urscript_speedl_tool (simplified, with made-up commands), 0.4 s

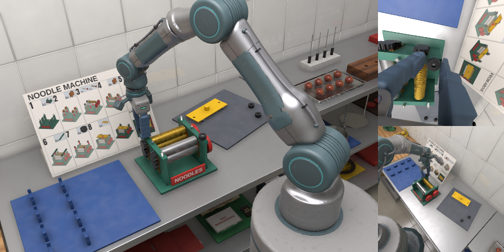R -204 783 1122, -2 100 8, -39 -8 92, 34. Base. Camera 928, -3 57 82, 100 5 0

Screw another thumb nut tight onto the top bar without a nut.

speedl(in_tool([0.027, -0.012, -0.001, -0.01, 0.20, -2.06]), a=5)
rq_move(158)
set_base([0.000, 0.000, 0.000])
